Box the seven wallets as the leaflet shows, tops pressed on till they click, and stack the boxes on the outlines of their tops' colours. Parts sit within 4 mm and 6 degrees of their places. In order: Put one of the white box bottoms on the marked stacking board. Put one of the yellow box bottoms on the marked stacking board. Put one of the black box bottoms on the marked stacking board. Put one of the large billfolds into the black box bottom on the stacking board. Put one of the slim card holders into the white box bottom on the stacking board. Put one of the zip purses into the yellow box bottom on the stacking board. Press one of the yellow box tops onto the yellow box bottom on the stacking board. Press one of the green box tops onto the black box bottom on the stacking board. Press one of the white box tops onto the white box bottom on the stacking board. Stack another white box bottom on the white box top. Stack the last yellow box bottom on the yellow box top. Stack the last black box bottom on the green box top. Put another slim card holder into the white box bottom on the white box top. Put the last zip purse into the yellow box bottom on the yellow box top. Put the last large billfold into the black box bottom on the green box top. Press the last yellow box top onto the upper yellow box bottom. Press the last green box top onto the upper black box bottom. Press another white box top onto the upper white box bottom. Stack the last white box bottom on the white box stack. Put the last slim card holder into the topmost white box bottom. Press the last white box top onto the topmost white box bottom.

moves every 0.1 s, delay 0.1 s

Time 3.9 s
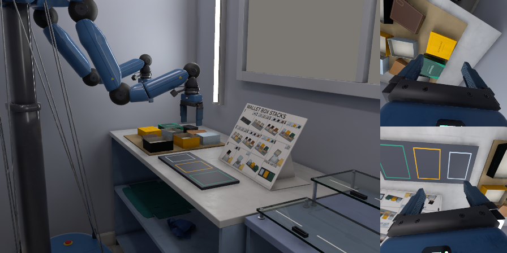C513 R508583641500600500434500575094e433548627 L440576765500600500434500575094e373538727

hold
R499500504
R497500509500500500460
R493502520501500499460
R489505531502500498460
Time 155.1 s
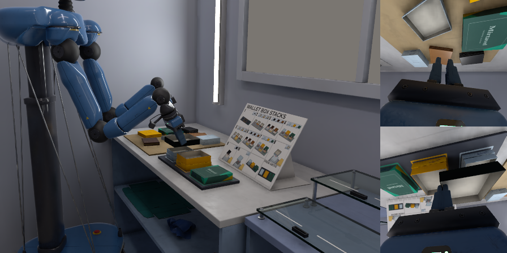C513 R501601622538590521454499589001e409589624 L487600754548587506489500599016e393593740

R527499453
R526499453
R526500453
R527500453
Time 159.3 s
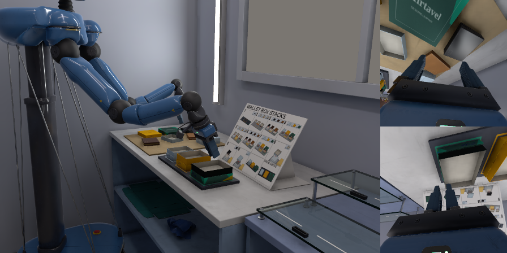C513 R531599574539590519454501589016e439562598 L501609778527594477564500577085e415580758

L510510519502514501500
L508511516502510501500
L506510512502506501500
L503507506501503500500
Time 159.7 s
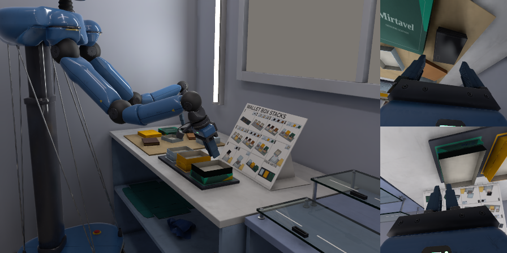C513 R531599574539590519454501589016e439562598 L504614785520595476578500563085e422574764

hold
L500500500
hold
hold
L498503501
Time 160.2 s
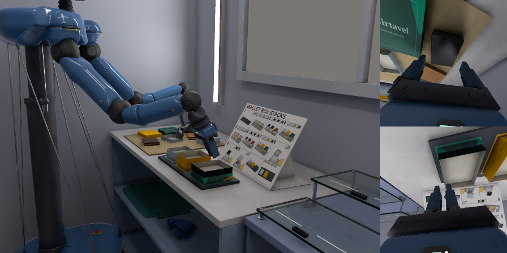C513 R531599574539590519454501589016e439562598 L505615786519595476579500562085e424573764

L497507502
L498510502
L499512501500500501500
L499510500
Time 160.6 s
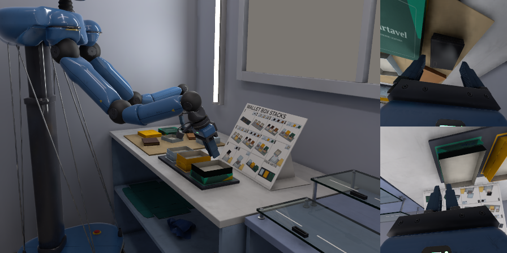C513 R531599574539590519454501589016e439562598 L504619787519595476579500562085e423573764

L500505500
L500502500
hold
L500500500500500499475
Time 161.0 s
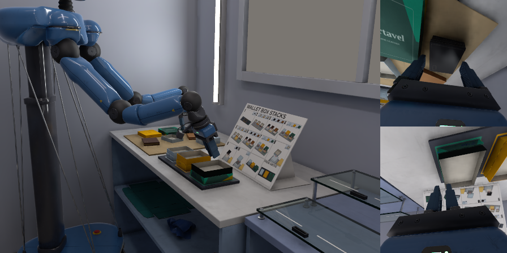C513 R531599574539590519454501589016e439562598 L504621787518595476579500562085e423573764

hold
hold
hold
hold
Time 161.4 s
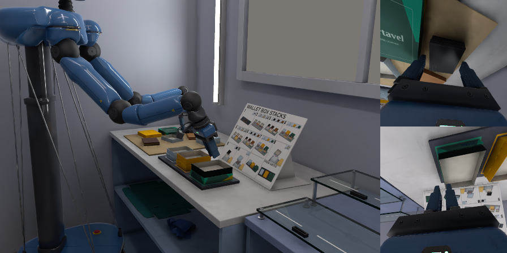C513 R531599574539590519454501589016e439562598 L504621787519595476579500562077e422573764

hold
L499499500
L499494500
L500489500
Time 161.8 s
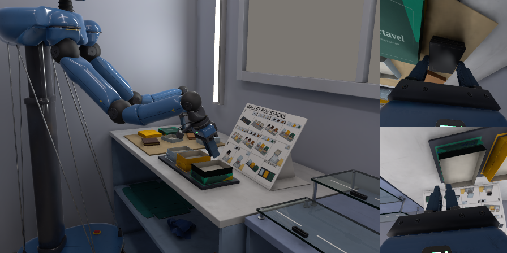C513 R531599574539590519454501589016e439562598 L504621787519595476579500562068e422574764

L500486500
L500486500
L500491500
L500496500
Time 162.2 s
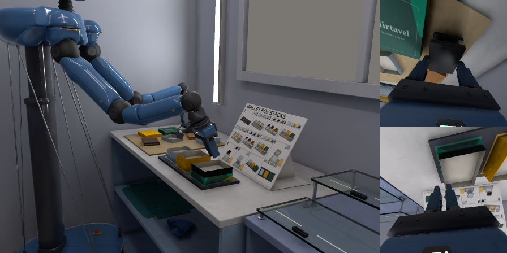C513 R531599574539590519454501589016e439562598 L504616787519595476579500562068e423573765

hold
hold
L499494497
L499489491500498500500
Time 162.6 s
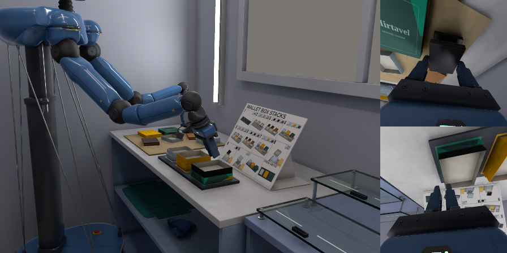C513 R531599574539590519454501589016e439562598 L504615787519595476579500562068e423573765

L498487478500496501500
L496487464500493501500
L496491453500490500500
L496495448500488500500
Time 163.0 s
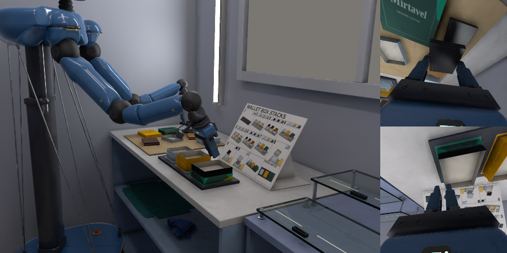C513 R531599574539590519454501589016e439562598 L504610775521595478573500568068e421576760

L495497447499487500500
L495497448499485500500
L495497448499484500500
L495497448500483500500
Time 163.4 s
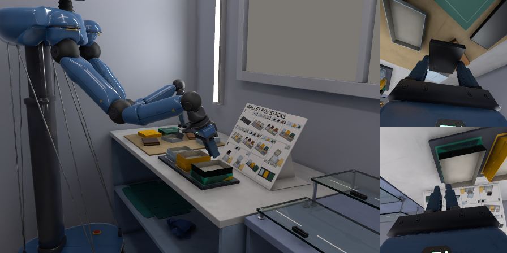C513 R531599574539590519454501589016e439562598 L502608752525595483557500582068e416582748

L496497448500482500500
L496498449499482500500
L495498450499482500500
L495498451500482500500
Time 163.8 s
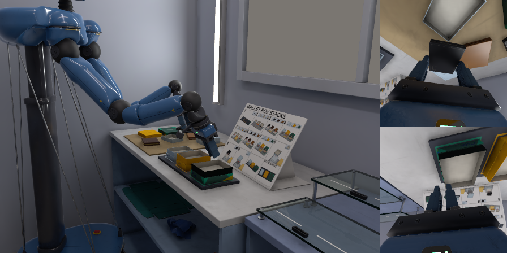C513 R531599574539590519454501589016e439562598 L501607729529595490532500595068e412585737

L496497451500482500500
L496497451499482500500
L495497450499482500500
L495497449500482500500
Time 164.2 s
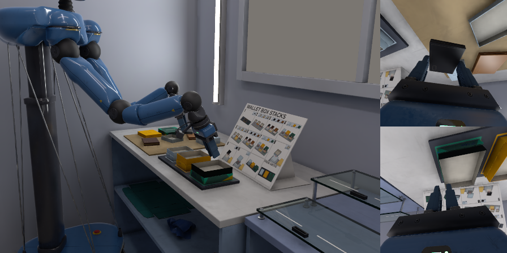C513 R531599574539590519454501589016e439562598 L500606708531595498505500600068e411585728

L495497448500482500500
L495497448500482500500
L495497448499483500500
L495497448499485500500
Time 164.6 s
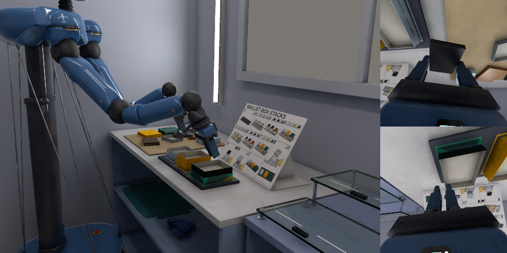C513 R531599574539590519454501589016e439562598 L498605685530595507478500597068e414581715

L495498448500486500500
L495499449500488500500
L495503455499490500500
L496507463499493499500
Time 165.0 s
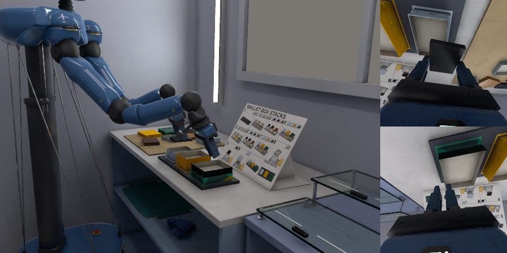C513 R531599574539590519454501589016e439562598 L497605662528595513459499591068e419573702

L497511477499496499500
L499513489
L500509497
L500504500500500500500
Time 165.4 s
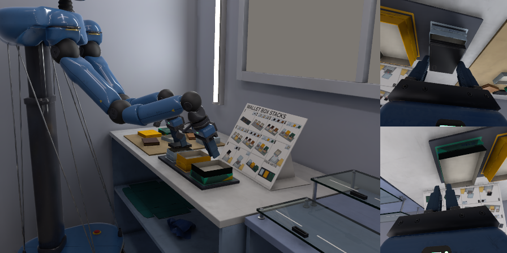C513 R531599574539590519454501589016e439562598 L496610653528595514453500589068e419569695

hold
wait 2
L499499500
hold
L500502500
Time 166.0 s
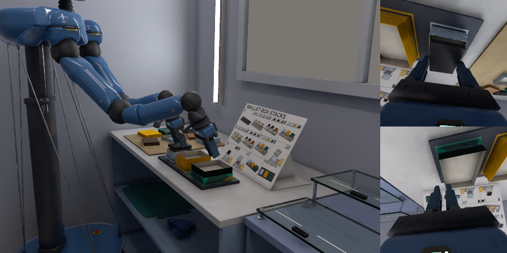C513 R531599574539590519454501589016e439562598 L496611653528595514453500588068e419569695

L501504500500500501500
L501505500
L501506501
L500506501
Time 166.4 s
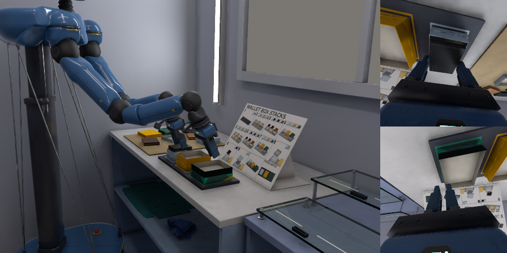C513 R531599574539590519454501589016e439562598 L496613653527595514453500588068e420568695

L499503500500500500510
L499501500
hold
hold
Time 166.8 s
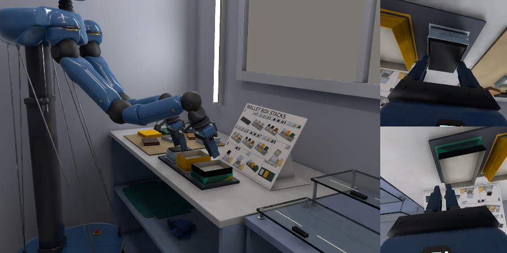C513 R531599574539590519454501589016e439562598 L496614653527595514453500588078e420569695

hold
hold
R497496505500499500500 L500494500
R494494512500498500540 L500487503
R488496525500496500540 L499482517500501499500
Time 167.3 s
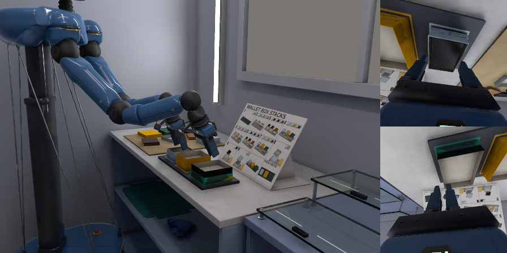C513 R531598575539590519453501588016e438563598 L496612653527595514453500589078e420569695

R482498537500494500540 L497483532501503499500
R478501545501492500540 L496487544501504499500
R476502549501491500540 L496491551501504498500
R475504550500489500540 L497495554501504497500
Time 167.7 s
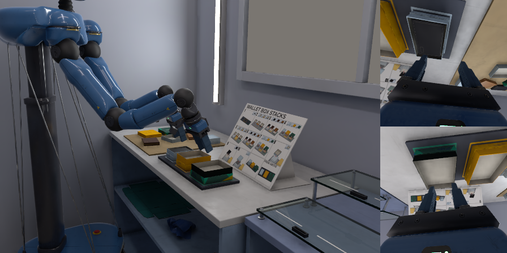C513 R522598591537590523445501583047e432571605 L495606668529595514458500591078e417575702

R475505550500488500540 L497497553502505497500
R475506550501487500500 L497497553502506497500
R475505551501486501500 L496497553502506497500
R475505551500485501500 L496497553501506497500
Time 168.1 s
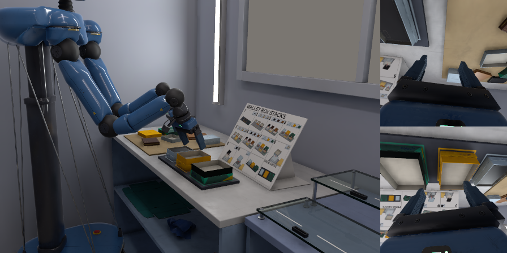C513 R511600612532590530431501572094e423581614 L493604691535593512465500594078e409584715

R475505551500485500500 L497497552501507497500
R475505551501485500500 L497496552502507497500
R475504550501484501500 L496496552502506497500
R475505549501484501500 L496497552501506496500
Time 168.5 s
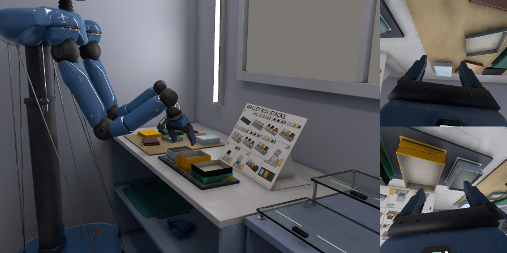C513 R499602635525590536416501555094e415586623 L491603714540591510475500597078e402589726

R474505549501484500500 L497497552501506496500
R474504550500484500500 L497496552501505497500
R475504550500484500500 L496496550500504498500
R475505549501484501500 L497497544500504498500
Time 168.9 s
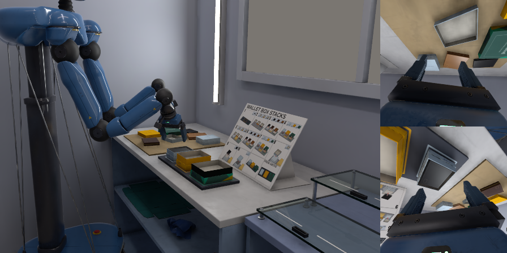C513 R487604656515590541406501533094e409589629 L488601737545589507484500599078e395592735

R475505548501484501500 L498498538501503498500
R475505548500485500500 L498498528
R474504548500486500500 L498498519501501500500
R474504548501486501500 L499499510
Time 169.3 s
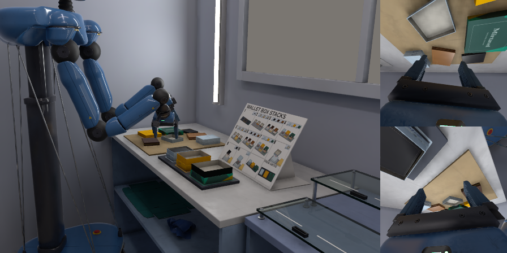C513 R476607677505590543401501510094e404591635 L487600752548588505488500599078e393592740

R475505548501487501500 L499500504
R475505548501488500500
R475505548500488500500
R475505548500489500500
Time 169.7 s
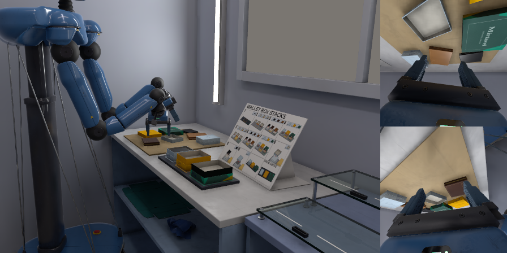C513 R464609698496590543400500490094e402591641 L487600754547588506488500599078e393592740

R476505547501490500500
R479508542501492500500
R483510535501494500500
R489512523
